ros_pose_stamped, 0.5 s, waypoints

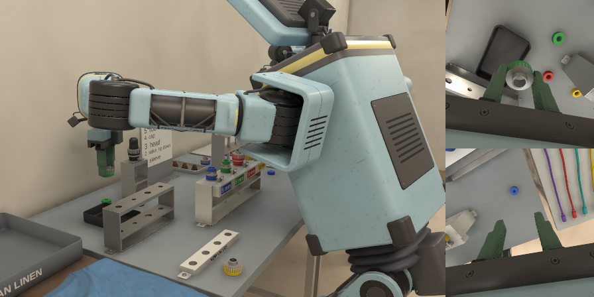R 423 -310 244, 0 0 -100, 0 -100 0, 44. L 544 351 139, 1 1 -100, 48 -88 -1, 37. Base. Camera -419 1001 501, 62 -74 -26, -76 -65 2
right_pose: {position: {x: 0.4231, y: -0.3100, z: 0.2438}, orientation: {x: -1.000, y: 0.000, z: 0.002, w: 0.001}}
right_gripper: {position: 0.0442}
left_pose: {position: {x: 0.5439, y: 0.3512, z: 0.1394}, orientation: {x: -0.969, y: -0.248, z: -0.004, w: 0.004}}
left_gripper: {position: 0.0368}
base: {forward: 0.0000, left: 0.0000, turn_left: 0.000}

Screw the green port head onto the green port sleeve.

right_pose: {position: {x: 0.4229, y: -0.3098, z: 0.2437}, orientation: {x: -1.000, y: 0.000, z: 0.001, w: 0.000}}
left_pose: {position: {x: 0.4260, y: 0.2087, z: 0.2099}, orientation: {x: -0.916, y: -0.401, z: -0.001, w: 0.004}}
left_gripper: {position: 0.0298}
base: {forward: -0.0001, left: -0.0001, turn_left: 0.000}
